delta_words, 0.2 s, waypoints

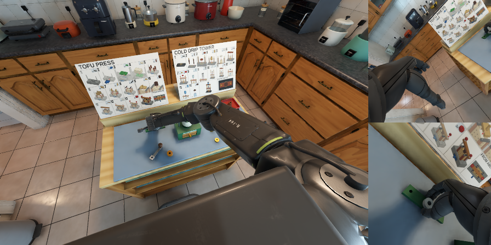R -182 661 434, 0 100 0, -29 0 96, 24, tips 13 20 104, 20 57 106, 5 57 106, -8 34 55, -18 33 50. L -545 280 45, 0 100 0, 29 0 -96, 81, tips 13 10 103, 18 -89 104, 3 -89 105, -11 -90 102, -24 -88 86. Base. Head -17 54. Camera 1466, 0 81 58, 100 0 0

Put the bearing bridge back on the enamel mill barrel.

R up 5 close 16t501517495i498490497m500491496r500500498l501500499 L right 0 B500500500
